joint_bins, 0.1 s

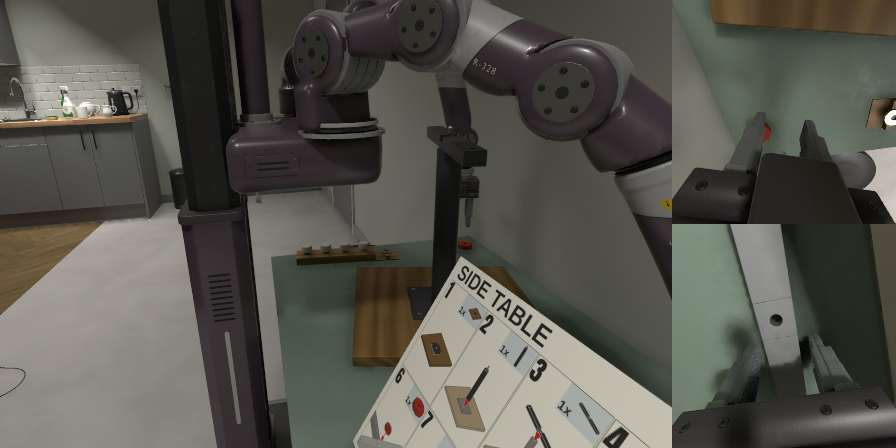R joints 53 84 20 47 0 30 -132, 341 -559 22, -1 1 -100, -98 19 1, 56. L joints 2 56 29 79 1 15 -115, 462 197 111, 1 0 -100, -93 37 -1, 42. Torso joints 717. Base. Camera -65 -804 478, 17 93 -32, 98 -19 -4

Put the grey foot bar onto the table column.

128 130 127 126 128 128 128 151 128 128 128 128 128 128 128 113 128 128 128 128
